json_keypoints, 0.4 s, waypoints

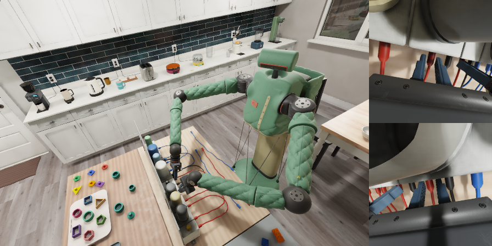R 886 -23 56, 33 38 -86, -3 -91 -41, 23. L 885 85 60, 35 -38 -85, -2 -92 40, 21. Base. Camera 1054 684 1120, -31 -72 -62, -88 47 -10
{"right": {"points": [845.4, -68.9, 160.0, 886.2, -3.6, 65.4, 884.9, -43.1, 47.5]}, "left": {"points": [842.6, 131.0, 162.5, 884.3, 66.6, 68.1, 885.3, 103.7, 51.9]}, "base": [0.0, 0.0, 0.000]}

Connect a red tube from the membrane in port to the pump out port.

{"right": {"points": [845.2, -68.8, 160.2, 886.0, -3.4, 65.7, 884.7, -42.9, 47.8]}, "left": {"points": [822.6, 132.0, 160.8, 861.9, 67.3, 65.5, 862.8, 104.4, 49.3]}, "base": [0.1, 0.0, 0.000]}
